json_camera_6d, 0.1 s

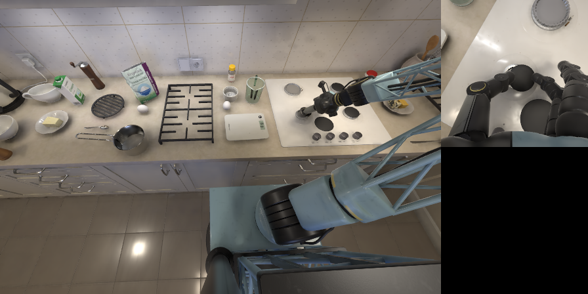R 453 -196 870, -27 3 96, 88 -39 26, 35, tips 0 -11 175, 30 94 176, 0 47 178, -30 108 170. Base. Camera 713, 0 -49 -87
{"arm": {"position": [0.453, -0.196, 0.870], "rotation": [-0.385, -0.920, -0.078, 0.884, -0.391, 0.257], "gripper": 0.035, "thumb": [0.000, -0.011, 0.175], "index": [0.030, 0.094, 0.176], "middle": [0.000, 0.047, 0.178], "ring": [-0.030, 0.108, 0.170]}, "base": [0.000, 0.000, 0.000]}

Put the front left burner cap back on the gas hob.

{"arm": {"position": [0.444, -0.192, 0.868], "rotation": [-0.385, -0.920, -0.079, 0.884, -0.392, 0.256], "gripper": 0.020, "thumb": [0.000, 0.015, 0.160], "index": [0.030, 0.094, 0.176], "middle": [0.000, -0.001, 0.162], "ring": [-0.030, 0.108, 0.170]}, "base": [0.000, 0.000, 0.000]}
